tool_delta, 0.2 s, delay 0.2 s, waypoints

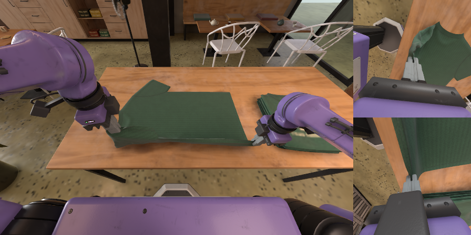R 325 446 198, 0 100 0, 0 0 100, 4. L -191 312 184, 0 100 0, -20 0 98, 2. Base. Head 0 54. Camera 542, 0 81 58, 100 0 0

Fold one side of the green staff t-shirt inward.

R500488504500501500501 L507469511500500502499 B499500500 E498499
